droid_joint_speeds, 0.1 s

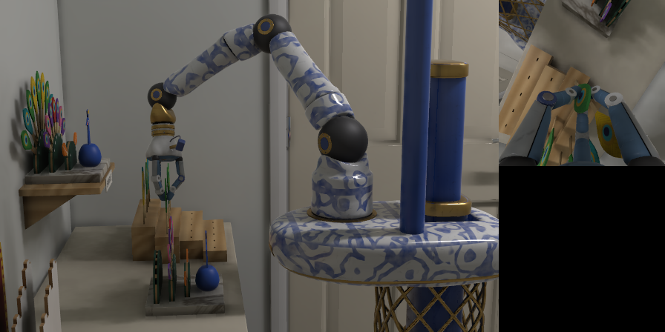R joints 61 41 40 95 -10 61 -22, 472 -192 951, -1 31 -95, 100 1 -1, 0, tips 0 -9 147, 5 4 146, -5 4 146. Torso joints 552. Base. Camera 385 1615 1394, -7 -98 -20, -100 7 -1

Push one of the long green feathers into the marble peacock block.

[0.00, -0.12, 0.05, -0.01, 0.07, 0.11, 0.02, 0.67, 0.000, 0.000, 0.000, 0.000, 0.000, 0.000, 0.000, 0.000, 0.000, 0.000, 0.000, 0.000, 0.00]
